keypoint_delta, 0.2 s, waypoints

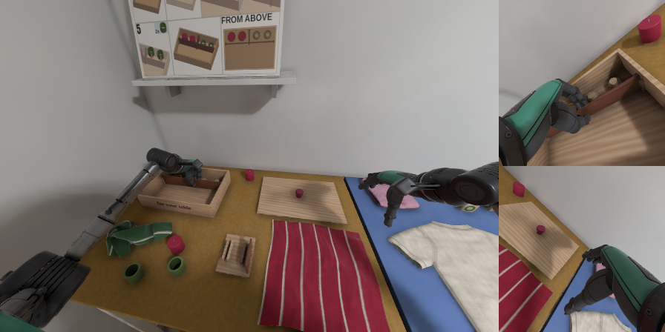R 331 363 313, -2 99 11, -2 -11 99, 96, tips 15 -12 123, 21 106 124, 4 106 125, -13 107 122, -28 104 102. L -247 451 530, -3 100 6, -16 6 -99, 13, tips 15 -33 124, 24 -61 125, 7 -61 125, -10 -42 57, -22 -41 51. Base. Head 14 26. Camera 491, -2 58 81, 100 4 0

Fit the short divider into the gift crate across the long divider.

R499500500502501501502500501t500500500i500500500r500500500l500500500 L500499500499501496501501505t500502500i499498500m500498500r500501507l500501504 B500500500
